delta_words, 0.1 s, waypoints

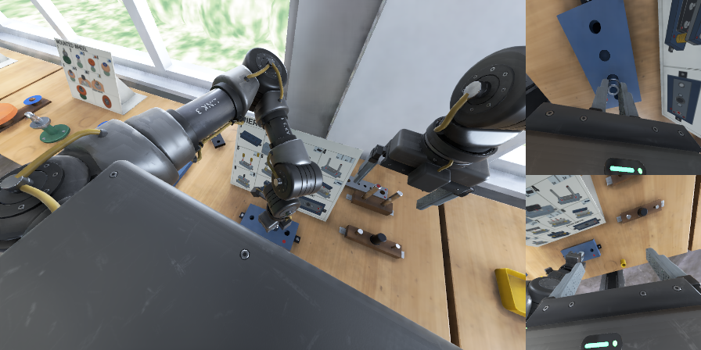R 252 310 159, 0 100 0, 88 0 -48, 110. L 43 599 176, -1 100 0, 81 1 59, 19. Base. Camera 674, 0 85 53, 100 0 0

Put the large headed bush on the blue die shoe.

R left 1 away 1 tipaway 0 L right 2 down 14 near 2 tipaway 0 close 19 B500500500
